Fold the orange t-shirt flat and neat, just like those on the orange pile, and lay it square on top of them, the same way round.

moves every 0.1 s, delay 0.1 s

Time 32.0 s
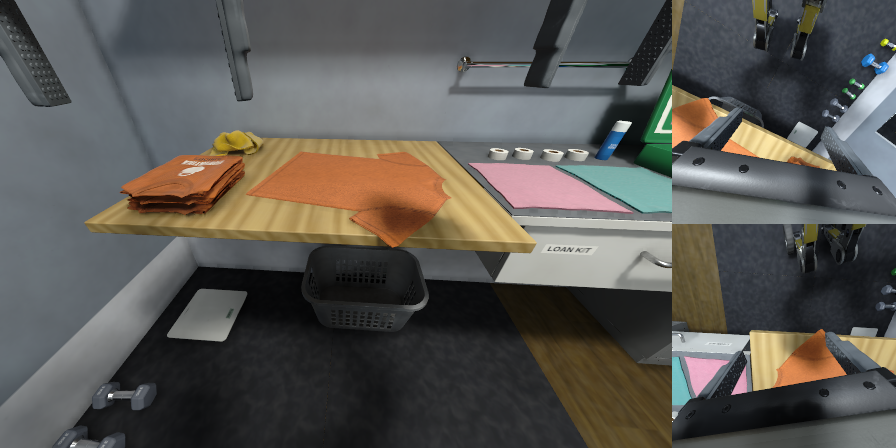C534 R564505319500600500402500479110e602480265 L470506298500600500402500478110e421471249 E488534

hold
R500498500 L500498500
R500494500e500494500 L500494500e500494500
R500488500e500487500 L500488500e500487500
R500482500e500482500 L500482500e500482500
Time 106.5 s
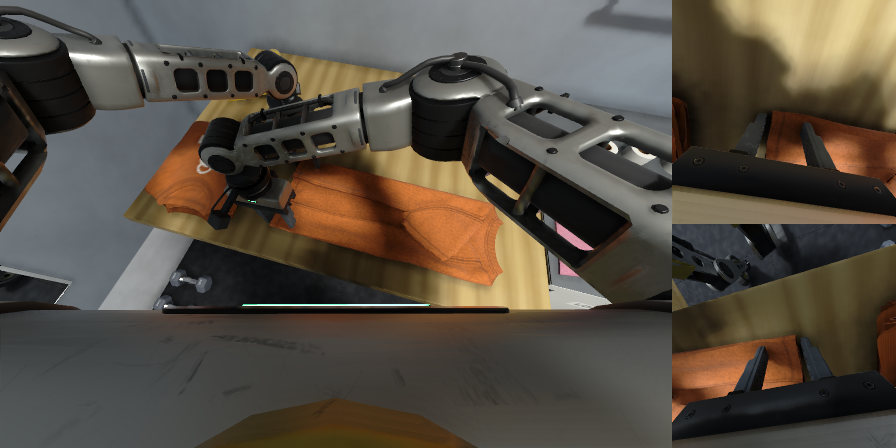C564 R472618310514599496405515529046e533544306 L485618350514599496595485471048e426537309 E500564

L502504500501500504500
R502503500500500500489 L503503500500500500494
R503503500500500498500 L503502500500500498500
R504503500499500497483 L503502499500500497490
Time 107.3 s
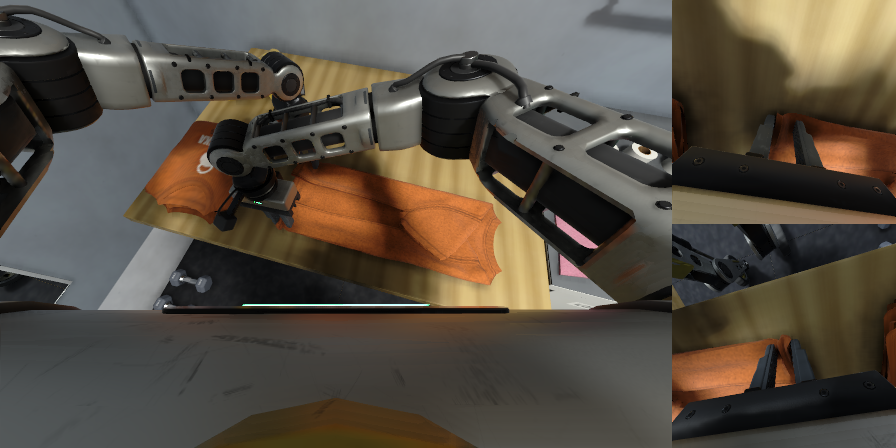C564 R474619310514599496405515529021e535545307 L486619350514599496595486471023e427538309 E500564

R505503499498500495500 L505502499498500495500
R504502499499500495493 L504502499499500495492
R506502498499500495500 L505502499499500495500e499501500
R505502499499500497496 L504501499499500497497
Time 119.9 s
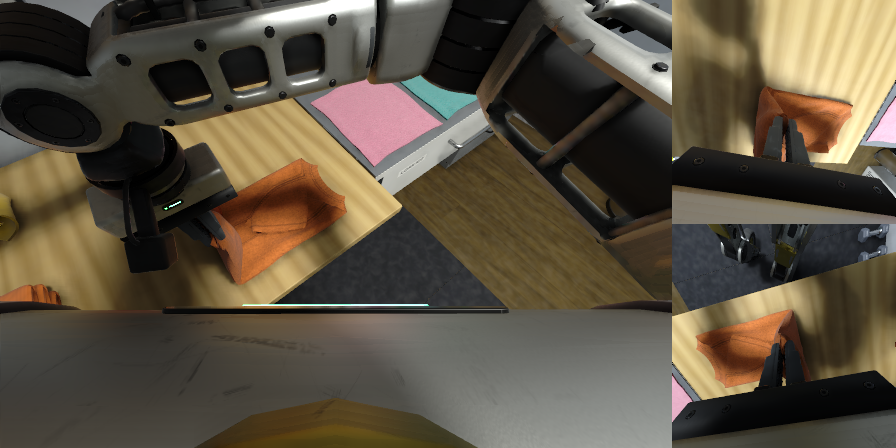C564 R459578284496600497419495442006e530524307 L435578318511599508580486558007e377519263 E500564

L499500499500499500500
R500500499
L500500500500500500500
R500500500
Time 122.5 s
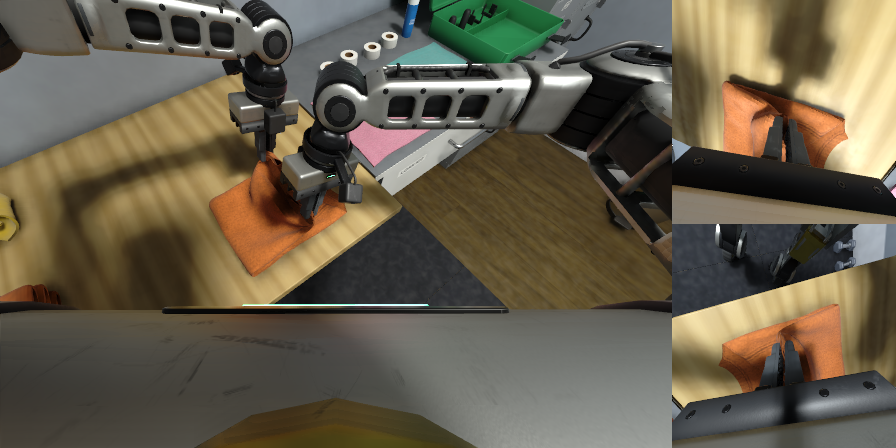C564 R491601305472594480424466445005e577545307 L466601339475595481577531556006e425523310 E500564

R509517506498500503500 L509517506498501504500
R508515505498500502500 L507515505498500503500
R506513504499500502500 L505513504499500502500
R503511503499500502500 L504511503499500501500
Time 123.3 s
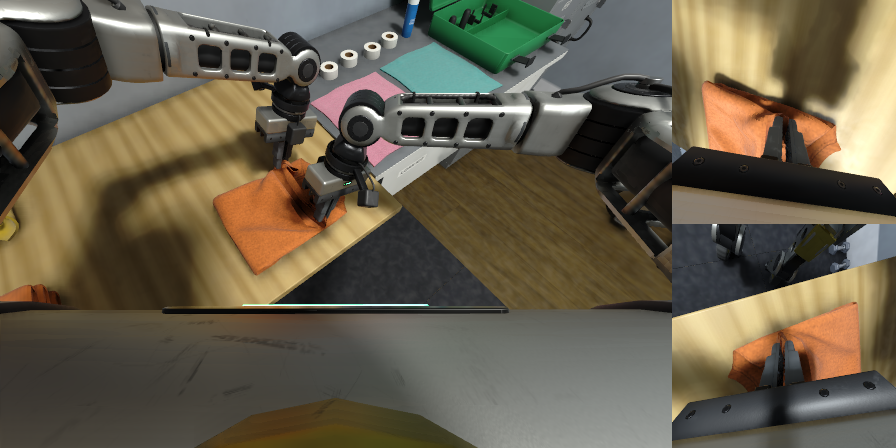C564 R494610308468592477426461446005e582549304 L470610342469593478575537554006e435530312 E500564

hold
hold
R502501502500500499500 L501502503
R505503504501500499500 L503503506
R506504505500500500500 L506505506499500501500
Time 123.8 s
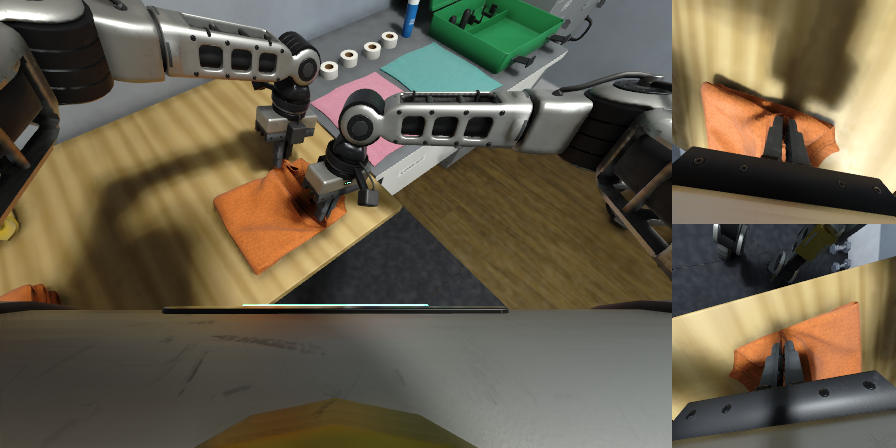C564 R495610309469592477425462446005e582549305 L470610343470593479575537555006e436530312 E500564

R507505505499500501500 L507505505
R506505505499500502500 L506505504498500502500
R505505504499500502500 L504504504
L503503502
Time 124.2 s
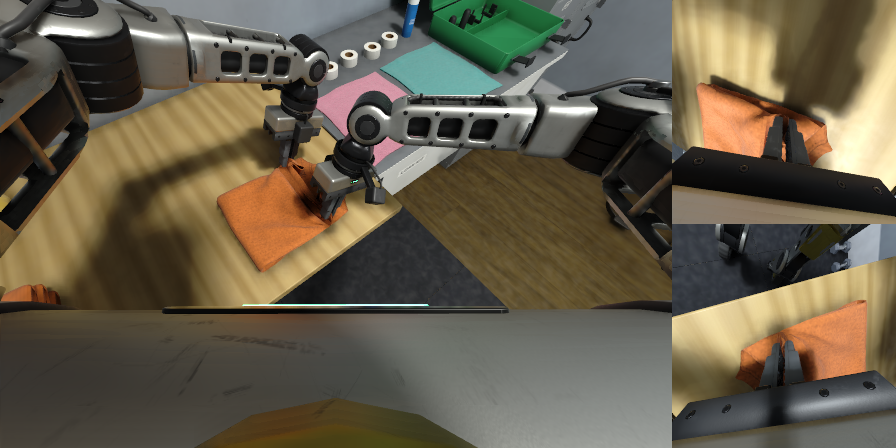C564 R498612311467591477426460446005e584550303 L473612345468592476574540554006e443534312 E500564

hold
hold
hold
hold
R502499501501500498511 L501499502502500498509
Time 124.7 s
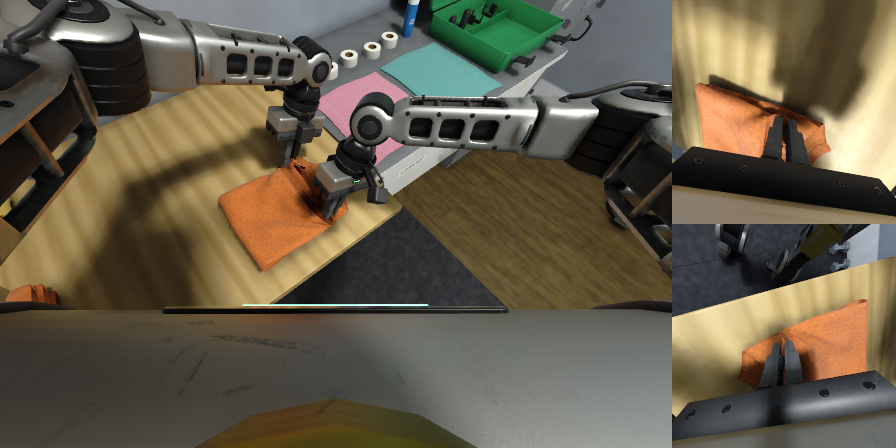C564 R498613311467591476426459446005e584550303 L473612345468592476574540554006e443534312 E500564

R504497503503500495531 L503497504503500496529e494492500
R506496505505500493500 L506496505504500494500
R508496507506500493518 L509496506505500493518
R510496507506500492500 L510496507506500492500
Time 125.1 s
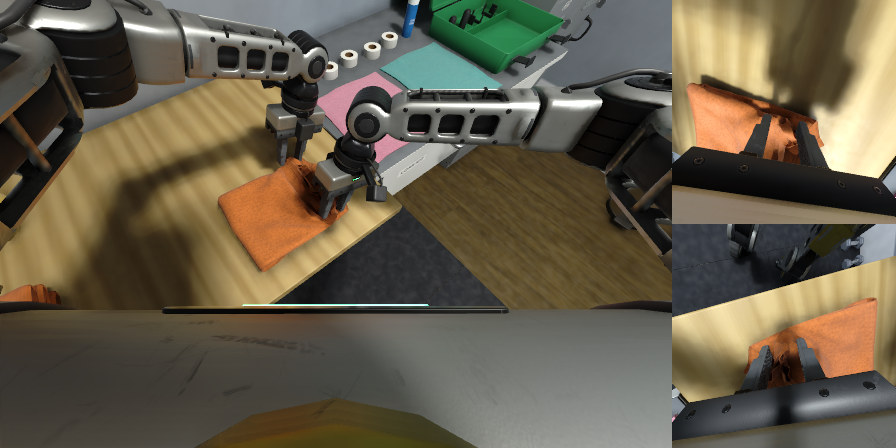C564 R500611313474595481423468444050e583548304 L475611347474595481577532555050e441532312 E500564

R510497507506500491510 L509497508507500491510
R508498507506500491500 L508498507507500490500
R507499506506500491500 L507499506506500491500
R504499504504500494500 L505499503504500495500
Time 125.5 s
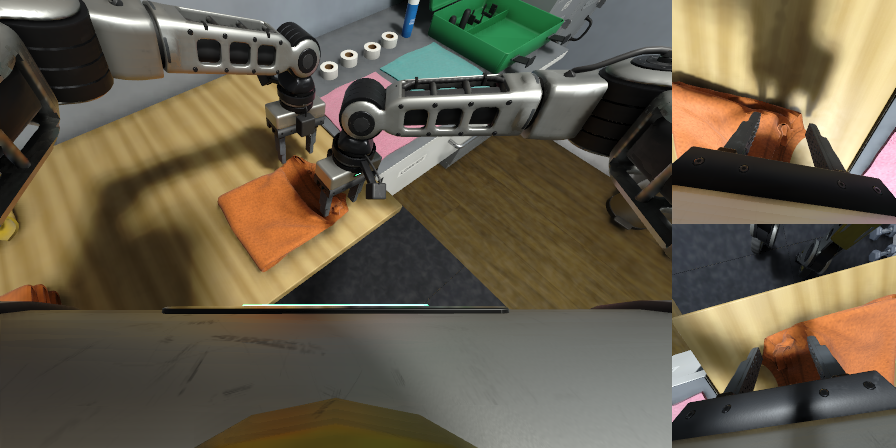C564 R504610316487599490420484442064e582544306 L479610350487599491580516558063e436530312 E500564

R501500501
hold
hold
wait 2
R498503498502500497500 L498503498502500497500
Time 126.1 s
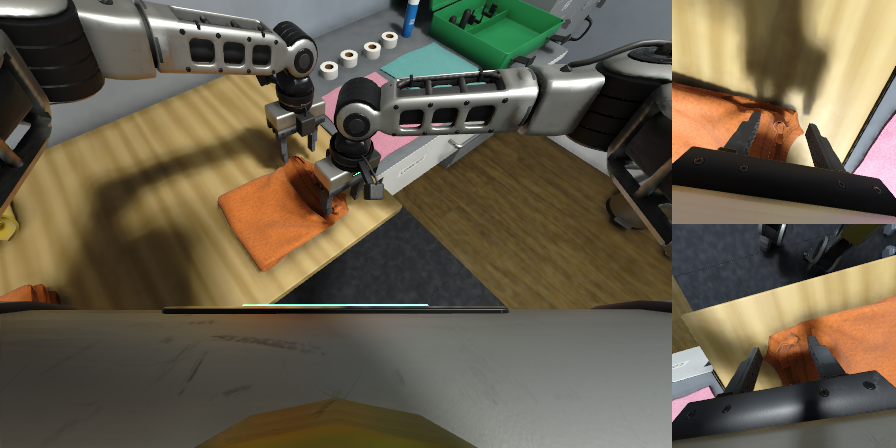C564 R505610316490599493420488442064e580543307 L480610351490599493580512558063e434530311 E500564

R496506497505500494500 L497506496505500493500
R494507496506500493500 L495508495505500492500
R494507496505500493500 L496508495505500493500
R498507498505500493500 L499508498505500493500
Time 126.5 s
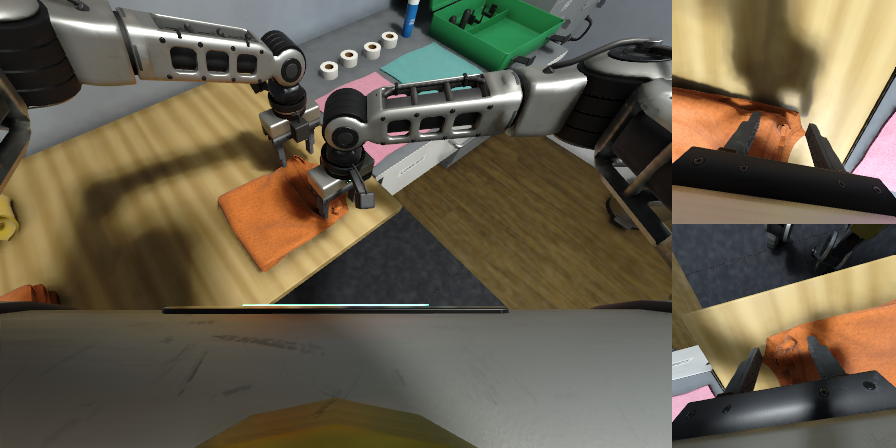C564 R503612315497600498419497441064e575543308 L479612349498600498581503559063e427530310 E500564

R502506501504500494500 L501507500504500494500
R505505504502500497500 L505505504
R509503506501500499500 L508502507501500499500
R512502507 L511501509
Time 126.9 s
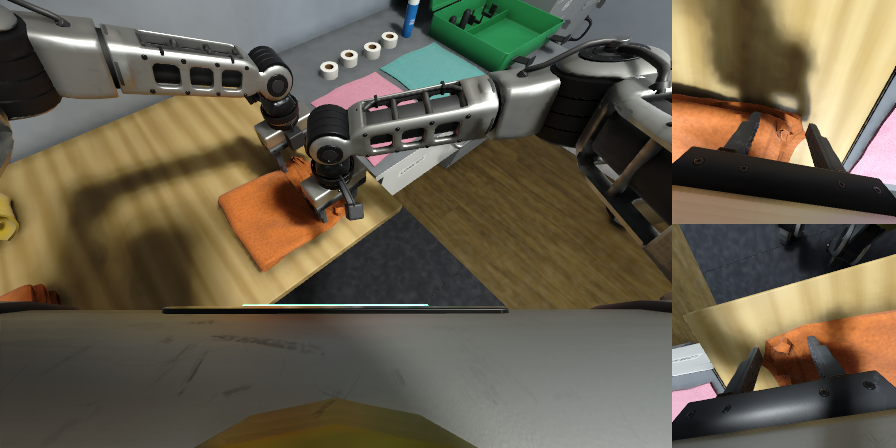C564 R504615315505600504419507442064e571543309 L479615349505600504581493559063e422532308 E500564

R513501507 L511501510
R513501508 L511501510e515501504
R513501508 L511501510e516500504
R513501508 L511501510
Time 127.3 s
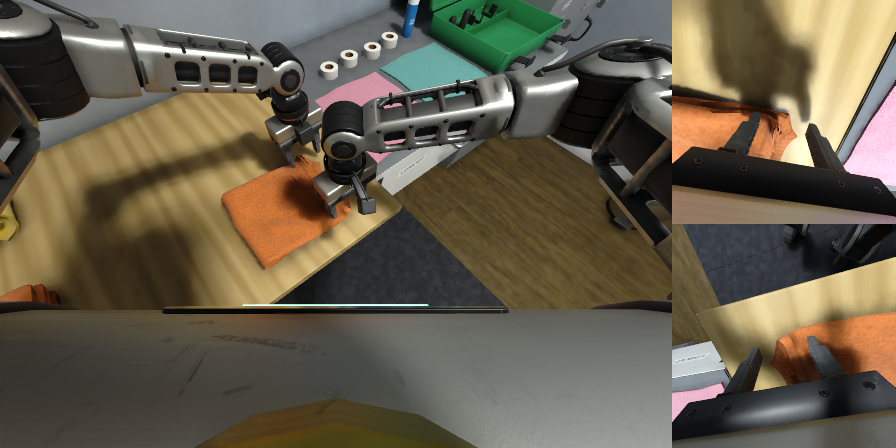C564 R509616319505600504419507442064e575543308 L484615353506600504581493559063e428533310 E500564

R512500508 L511501509
R512500508 L510500509
R510499507 L509499509500500500500
R507495505498500502500 L507495506498500502500
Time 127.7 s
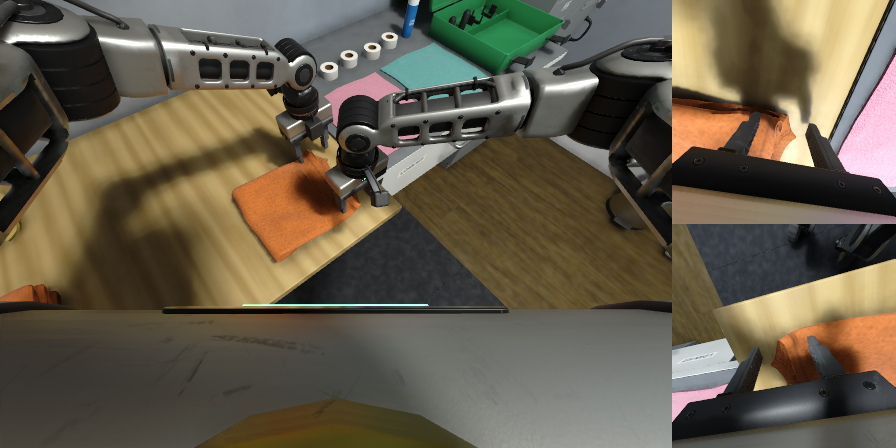C564 R514616322505600504419507442064e580542307 L489616357506600504581493558063e435535311 E500564

R503490502496500505500 L504490503497500505500
R497487498495500507500 L498486498495500507500
R490487494494500509500e506495499 L491486492494500509500
R485492491493500509500e503500499 L486492488494500509500
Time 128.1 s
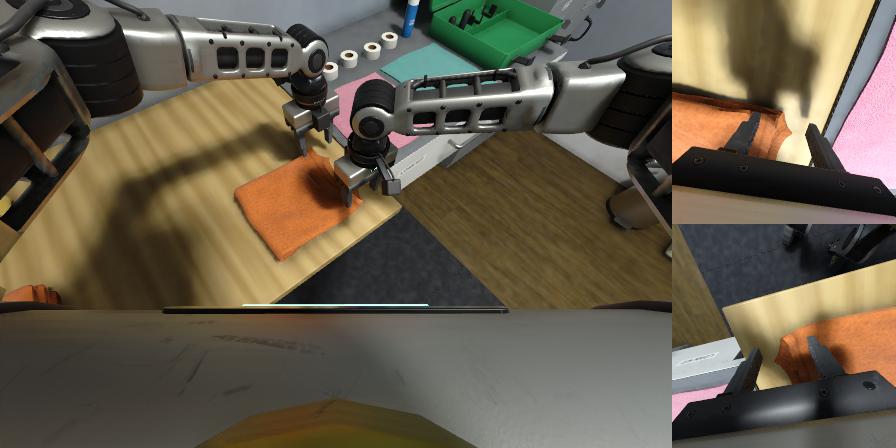C564 R515612322497600498419497441064e585540306 L489611358498600498581503559063e441533312 E500564

R483497490494500508500 L485498487494500509500
R489500493496500505500 L490500492496500506500
R496501497
hold
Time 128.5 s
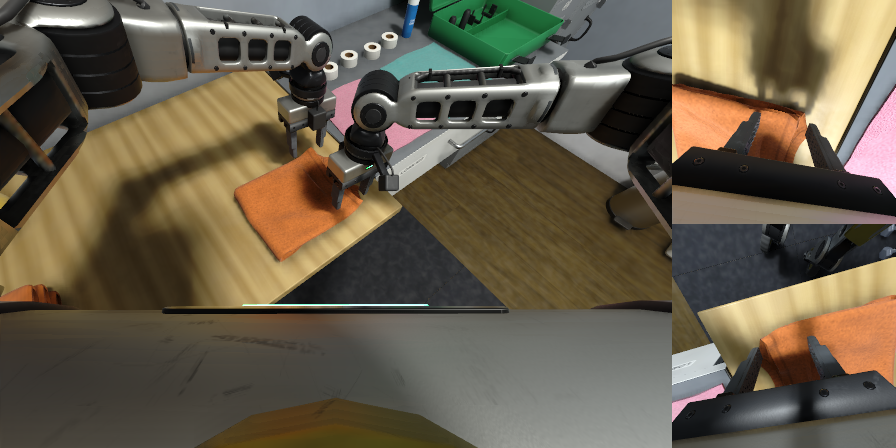C564 R510610319488599491420485442064e585542306 L485610354487599491580515558063e442532312 E500564

R500500500
R500500501
R502503503500499500500 L503503500500499500500
R504506505 L505506501
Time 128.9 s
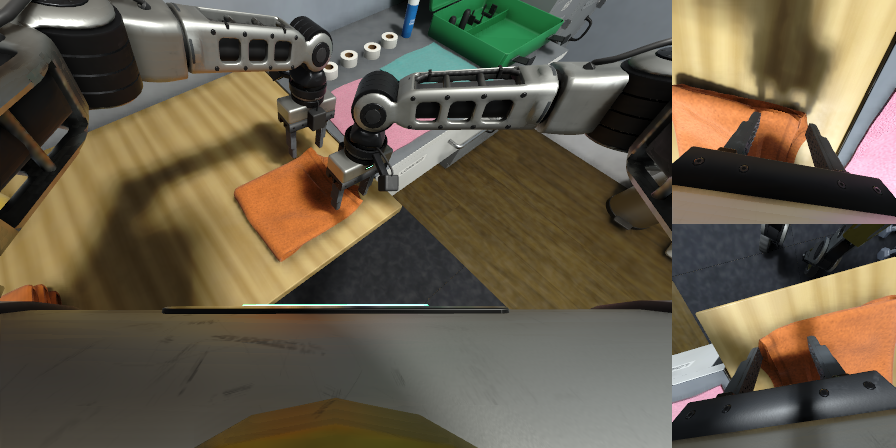C564 R510610319488599491420484442064e585542306 L485610354487599491580516558063e442532312 E500564

R505509506500499500500 L506509502500499499500
R504510506 L506511502
R503511504501500499500 L504511501501500499500
R502511502 L502510501
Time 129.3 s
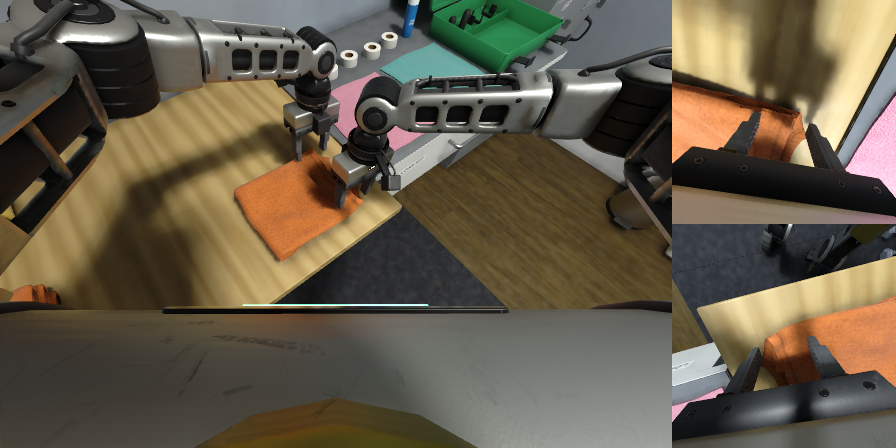C564 R511614322488599491421485441064e585543305 L487614355488599491579515559063e445535312 E500564

R500509501 L500510500
R499507500 L500508500
R500506500501500500497 L500506500
R500505500 L500505500
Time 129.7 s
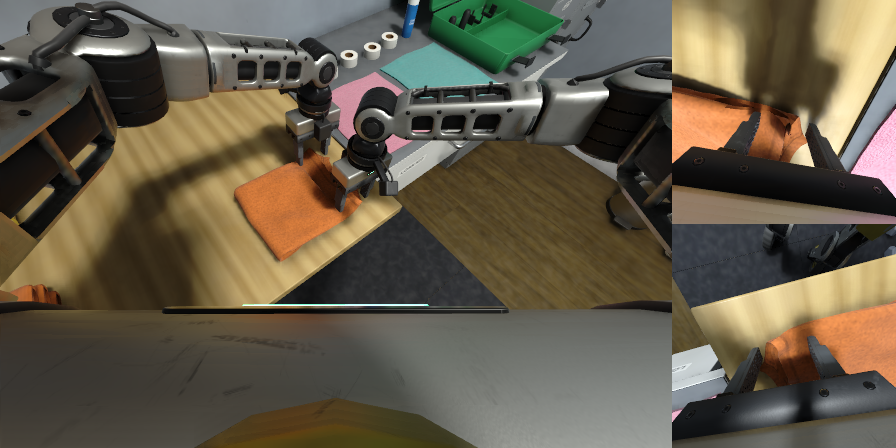C564 R511618322488599491421486441064e584545305 L487618355489599492579514559063e446537312 E500564

hold
hold
R500503499499500500500
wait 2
R499503498499500501490 L498503499499500501492
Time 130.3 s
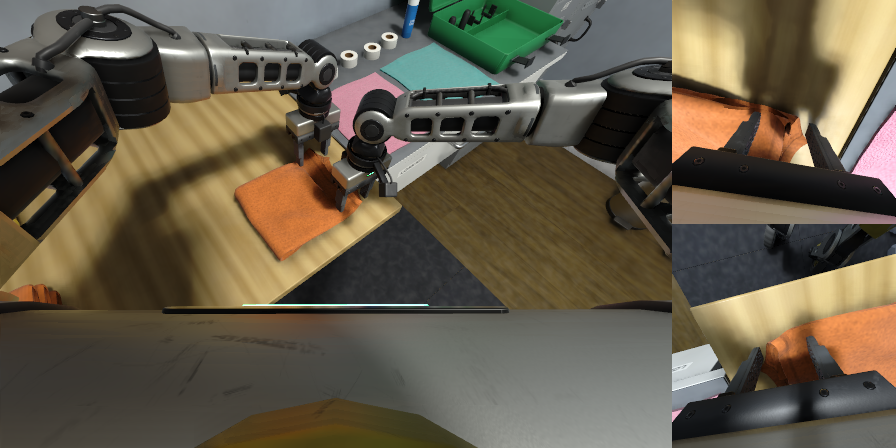C564 R512618323489599492421487441061e584545305 L488618355489599492579514559063e446538312 E500564

R497503497498500502490 L497503498499500501485
R497502497497500502495 L496503497498500502500
R496503496497500503490 L496502497498500503490
R496503496498500503500 L496502497498500503490
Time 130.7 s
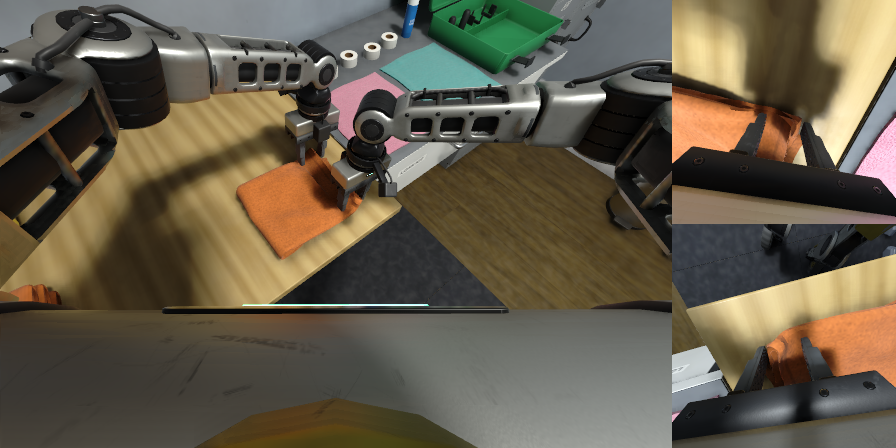C564 R511618322487599491421484441047e584546305 L487618354487599490579516559048e446538312 E500564

R495503496497500504490 L497502497498500503493
R494503495496500504490 L496502497497500503500
R495502497497500504490 L496502497497500504492
R495502496496499505490 L496502497496500505500
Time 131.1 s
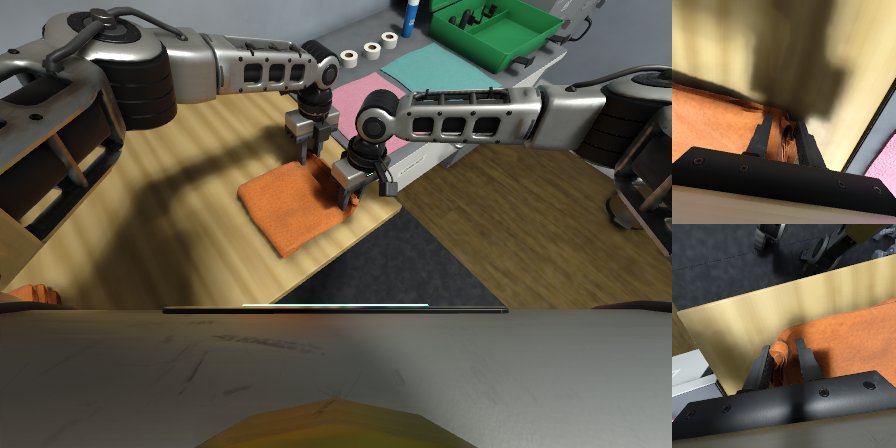C564 R510618321483598488421479442033e585547304 L485618353483598487578522558032e448538312 E500564

R494502495495499506490 L496502498496500505493
R494502495495500507500 L496502498496500505500
R494503495495500507500 L496502498496500505492
R494503494496500506500 L495501497497500504500
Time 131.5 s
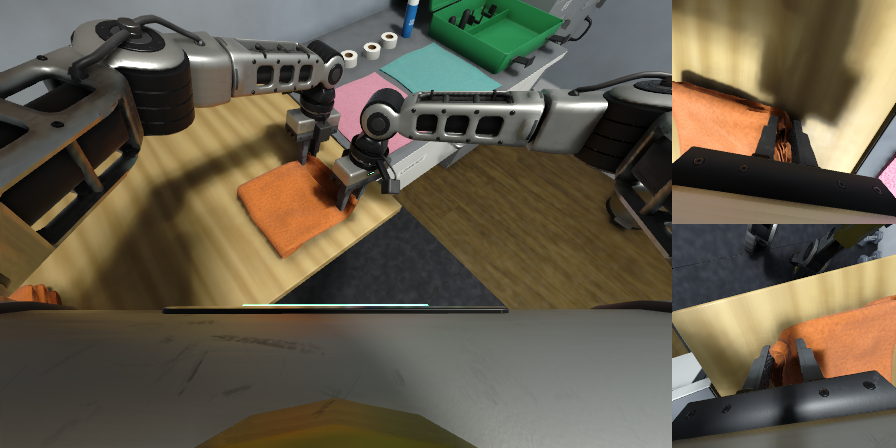C564 R509618320476596483423471443033e586548303 L484618352476595482576531557019e453540311 E500564

R495502496497500503490 L496501498499500503493
R495501496498500502490 L496501499500500502494
R498501498499500501493 L496502499
hold
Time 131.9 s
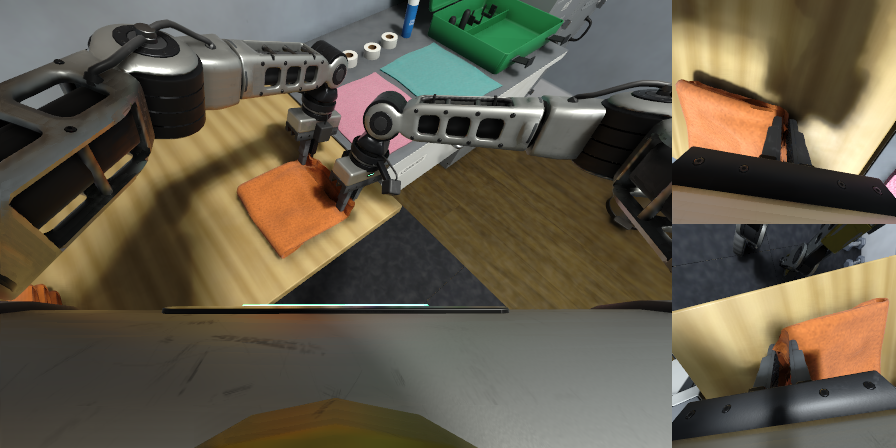C564 R507618319471593479425464444015e587550302 L483617351472594479575535556009e456540311 E500564

R500502499
hold
R500502499500500499495
hold
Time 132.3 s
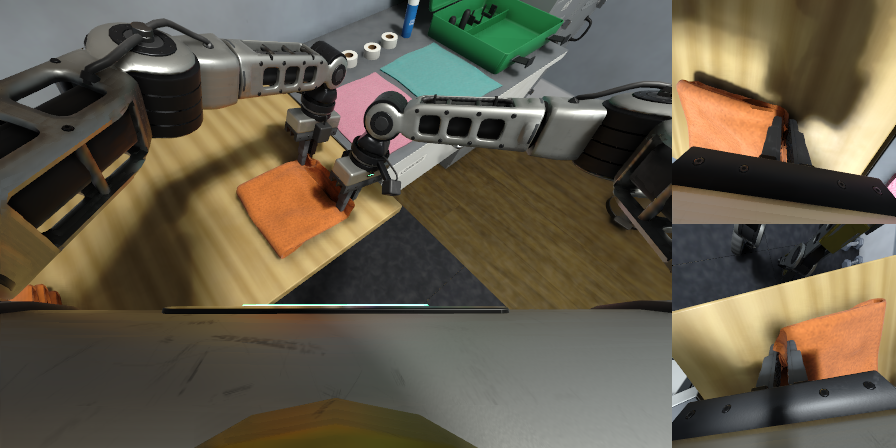C564 R506617319470593479425464444009e587550302 L483617351471593479575536556009e455540311 E500564

R501502500500500499495
R501503500500500499495
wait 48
R500499499 L498499500500500500500
R500494499500500498500 L498493499500500499500e491490502
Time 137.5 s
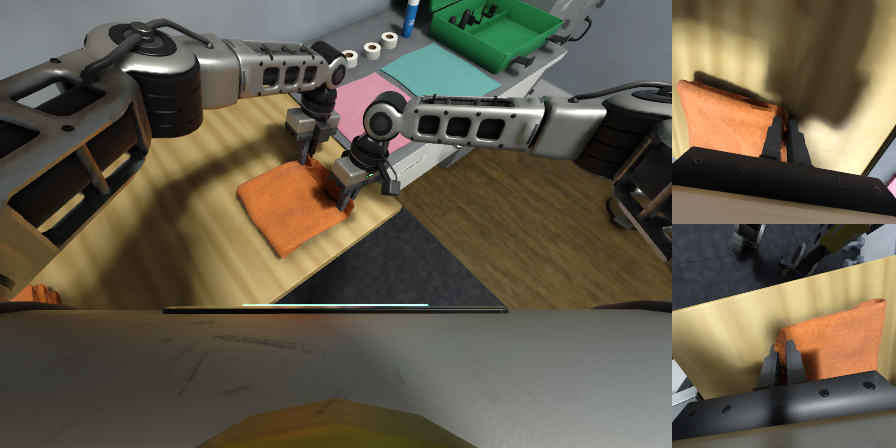C564 R506617318471593479425464444009e587550302 L483617351471593479575536556009e455540311 E500564

R498487498501500497500e498488505 L496486498501500498500e483483504
R496479496502500497500 L494480497503500497500
R496481496502500497500 L495481497
R498490498 L498490498501500499500
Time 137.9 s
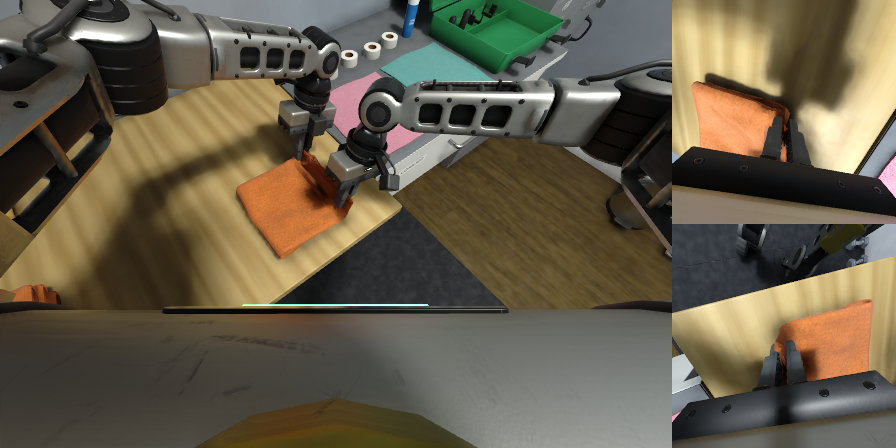C564 R505611317474595481424468443008e586546304 L481611350475595482576531557008e448534312 E500564

hold
hold
hold
hold
hold
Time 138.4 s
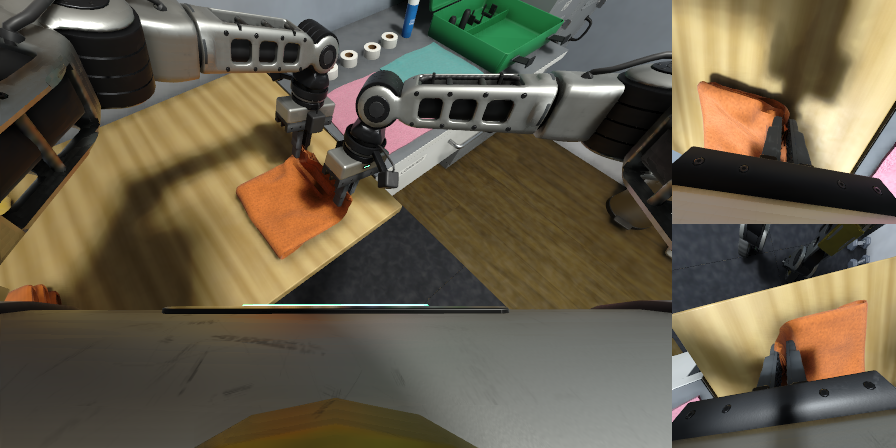C564 R505609317475595481424469443008e586544304 L481609349475595482576531557008e446532312 E500564

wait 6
R498495498 L498495499500499499500
R495490497501500499500 L495489497501499499500
R493486496502500498500 L493485495502500498500
R493483495502500498500 L493484495
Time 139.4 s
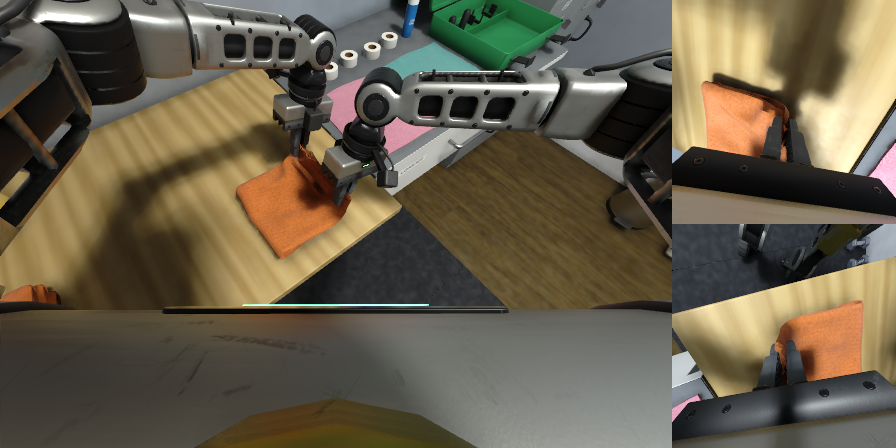C564 R504607316476595482424470443008e585544305 L480607349476595482576530557008e443530312 E500564

R493480494501500497500 L493481495501500498500
R493478494501500497500 L493478493502500497500
R491476493502500497500 L491476493503500496500e476479495
R490474492503500496500 L490474493503500496500e476481494
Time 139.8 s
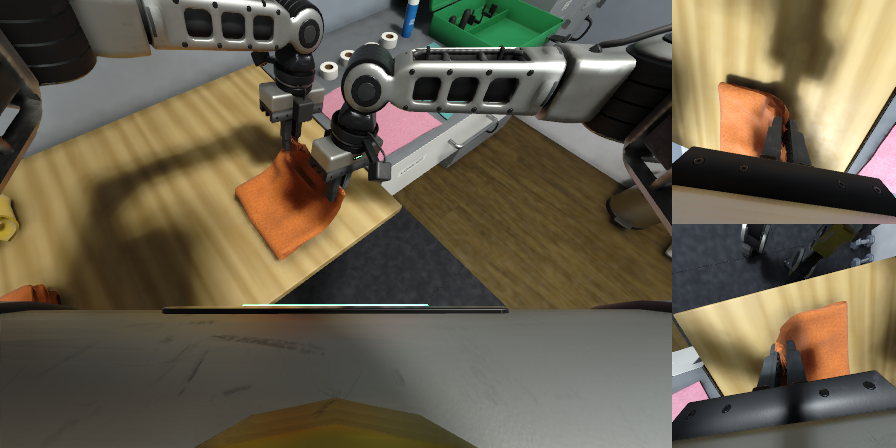C564 R501599314480597484423474442008e582539307 L477599346480597485578525558008e434524312 E500564

R489472491503500496500 L489472492502500496500e475482492
R488470491503500495500 L488470491503500496500
R488469490503500495500 L488469490503500495500
R488468490504500495500e479475506 L488468490503500495500
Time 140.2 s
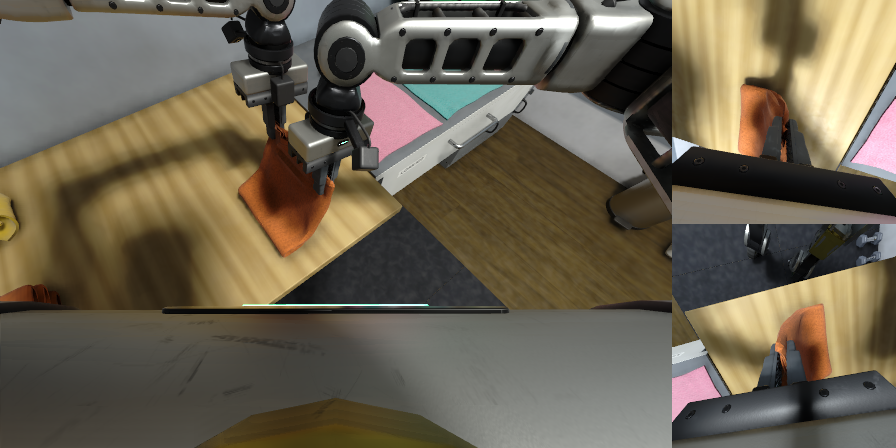C564 R496586310486598489421482441008e576531310 L472586343486598490579518559008e422516308 E500564

R489468491504500495500e478474504 L488468491504500495500
R489468492504500494500e478474502 L489467492504500495500
R491469493504500494500 L491468493503499495500
R492469494504500495500 L492470494503500495500
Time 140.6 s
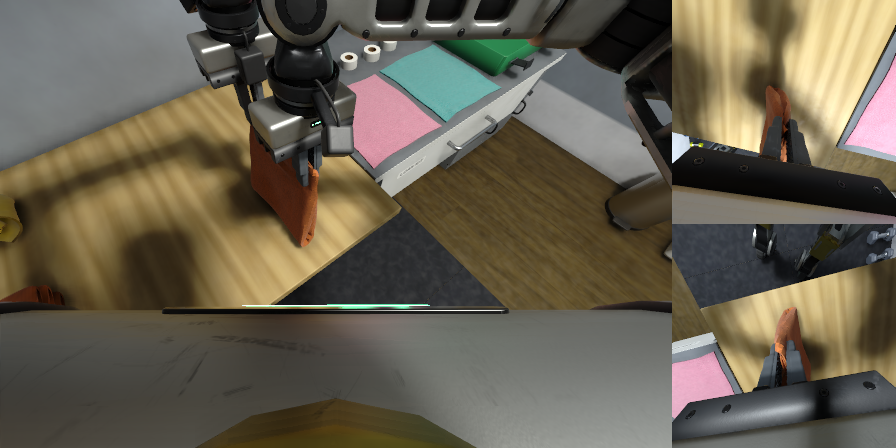C564 R491573306493600495420492440008e567521312 L467573339494600496580507559008e410509302 E500564

R493469495503500495500 L493469495504500495500
R494472495503500495500 L494472495503500496500e487488487
R495474496503500496500 L495474496503500496500
R497476497503500496500 L496477497503500496500
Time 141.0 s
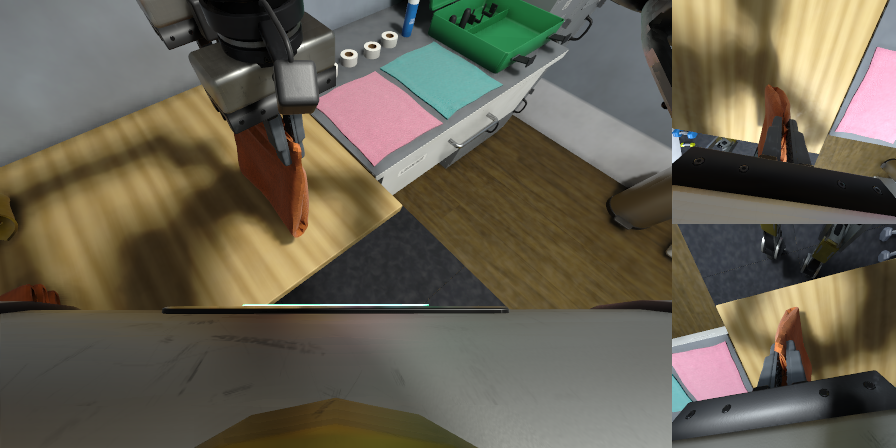C564 R488559304501600500420501440008e559510311 L464559336501600501580499560008e403504295 E500564

R497479497503500496500 L497479498502500497500
R497481498503500497500 L497481499502500497500
R498484499502500497500e493484495 L498484499502500497500
R499487499e496483494 L499487498501500498500
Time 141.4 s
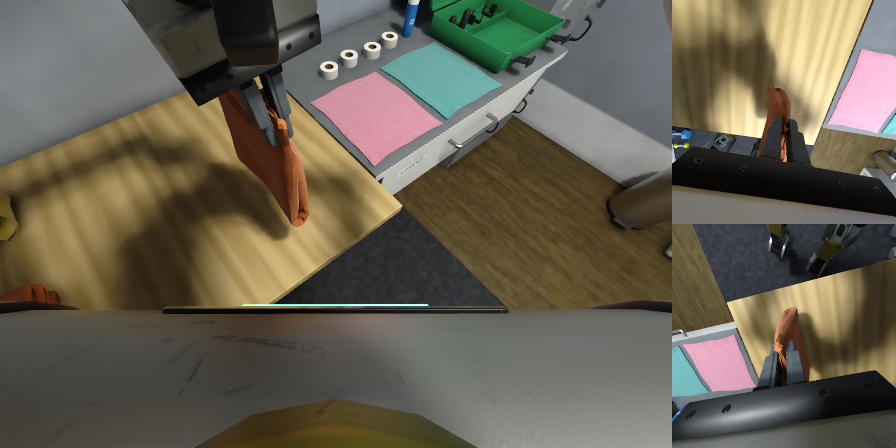C564 R486549303506600505420508440008e554504309 L462549335506600505580492559008e400502291 E500564

R500493499501500498500 L500493499501500499500
R500498500501500499500
hold
hold
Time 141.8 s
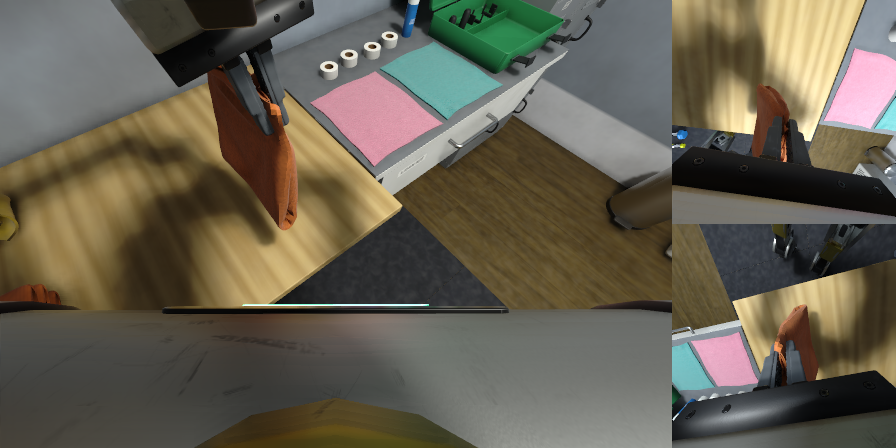C564 R486546302509599506420511440008e552499308 L462546335508599506580489559008e399501290 E500564

hold
hold
hold
hold
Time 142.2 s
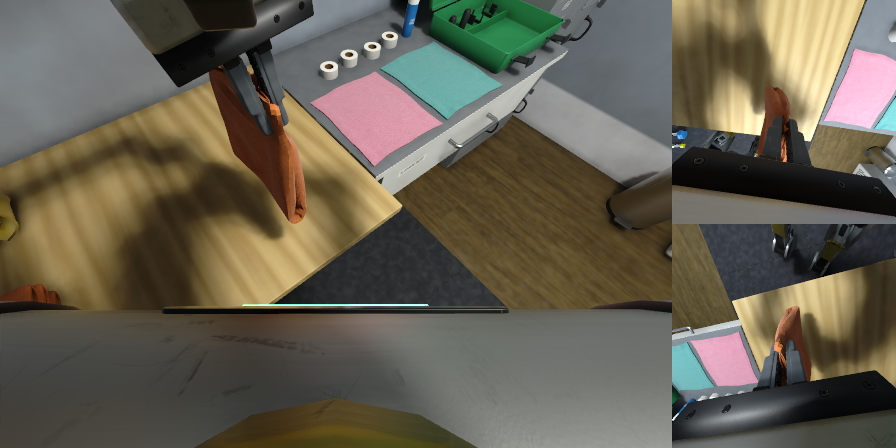C564 R486546302508599506420510440008e553499308 L462546335508599506580490559008e399501290 E500564

hold
hold
hold
hold
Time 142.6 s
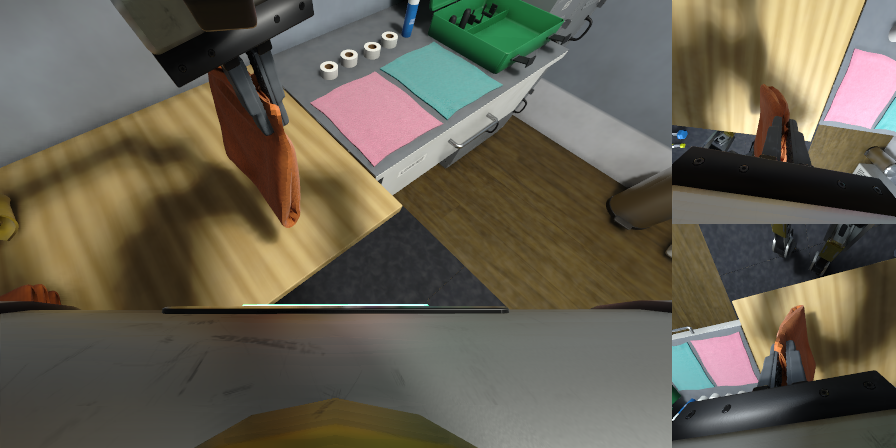C564 R486546302508599506420510440008e553499308 L462546335508599506580490559008e399501290 E500564

hold
hold
hold
hold
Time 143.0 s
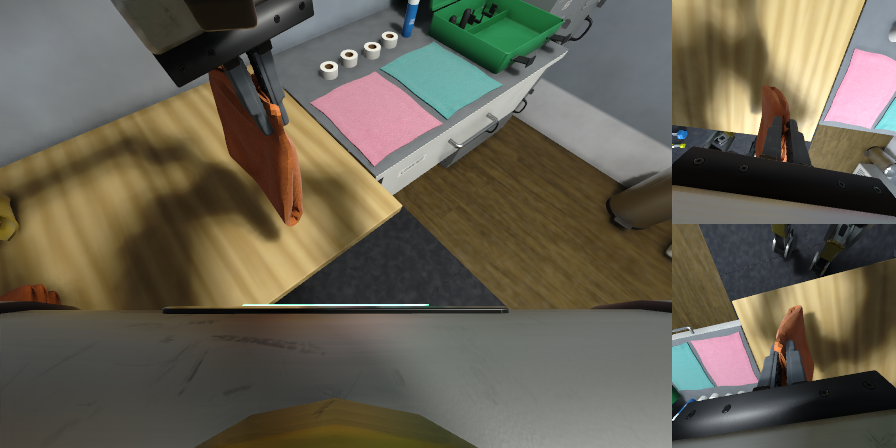C564 R486546302508599506420510440008e553499308 L462546335508599506580490559008e399501290 E500564

hold
hold
hold
hold
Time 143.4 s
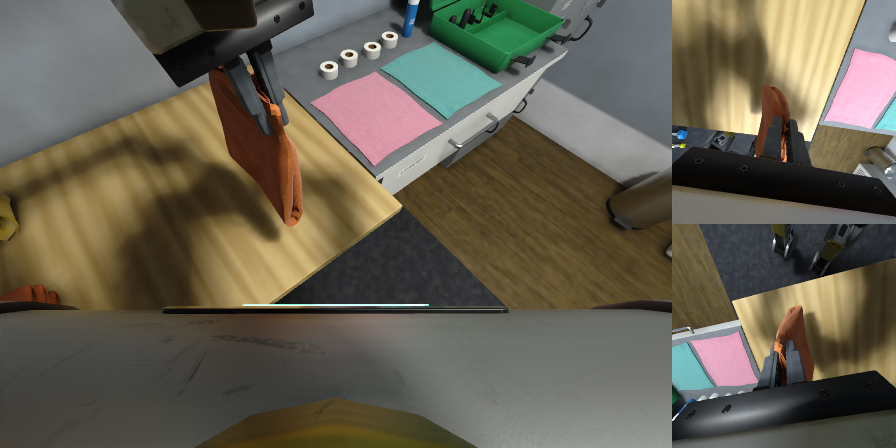C564 R486546302508599506420510440008e553499308 L462546335508599506580490559008e399501290 E500564

hold
hold
hold
hold
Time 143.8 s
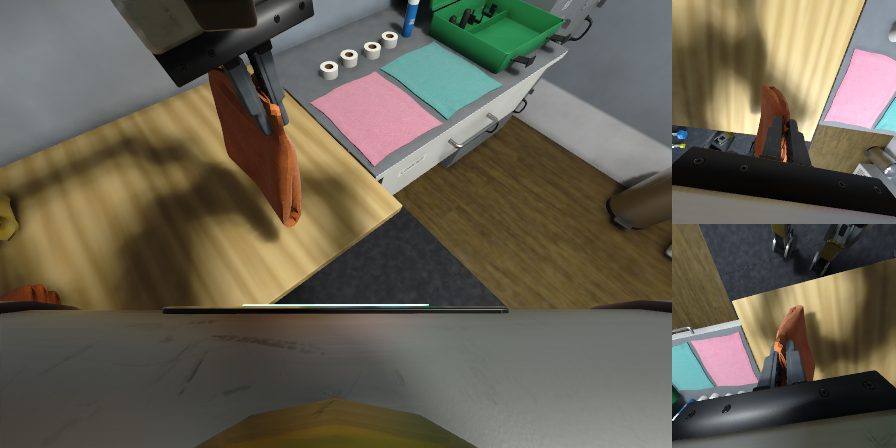C564 R486546302508599506420510440008e553499308 L462546335508599506580490559008e399501290 E500564

hold
B500500502
B500500508
B500500516
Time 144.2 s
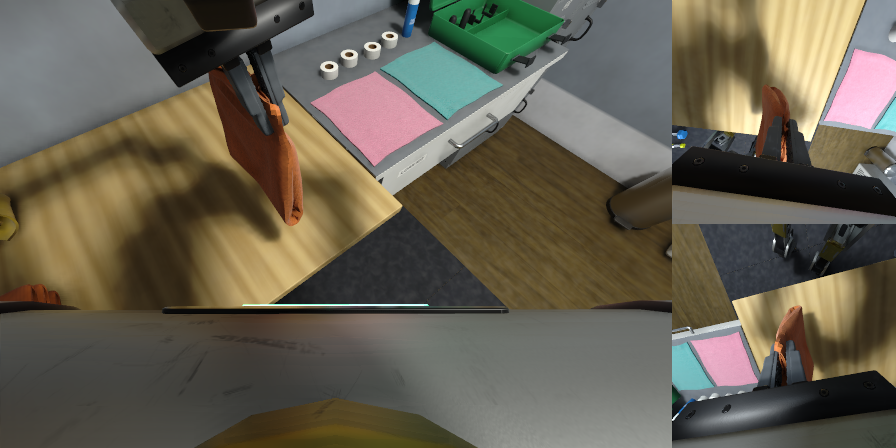C564 R486546302508599506420510440008e552499308 L462546335508599506580490559008e398501290 E500564

B500500524
L499500500 B500500531
B500500538
L499500500 B500500545
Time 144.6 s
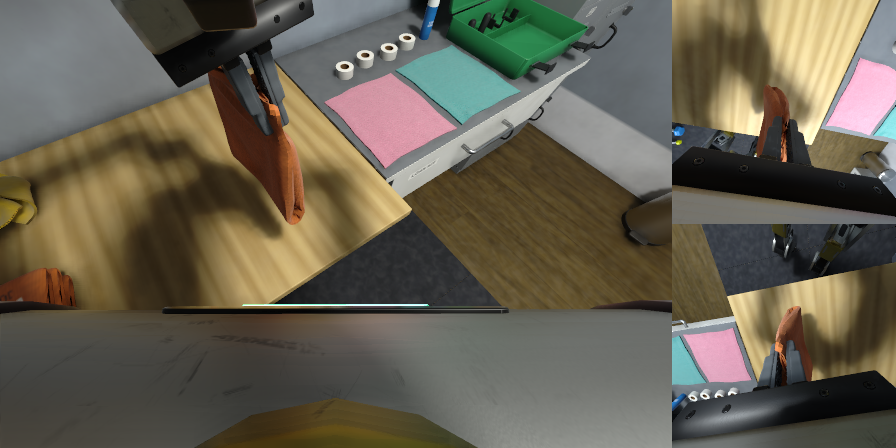C564 R486546302508599506420510440008e552499308 L462546335508599506580490559008e399501290 E500564

B500500551
B500500557
L499499499500499500500 B500500562
R499500499 B500500567
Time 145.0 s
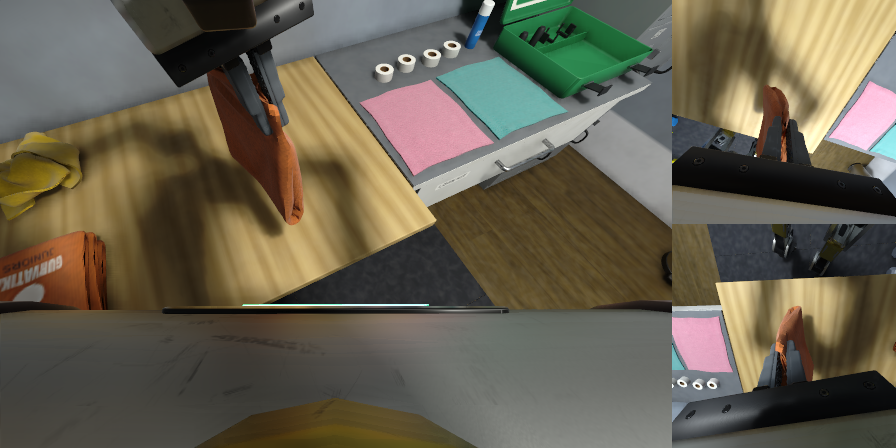C564 R486546302508599506420511441008e550499309 L462546335508599506580490559008e397501287 E500564

B500500571
L500500500 B500500575
B500500578
B500500580
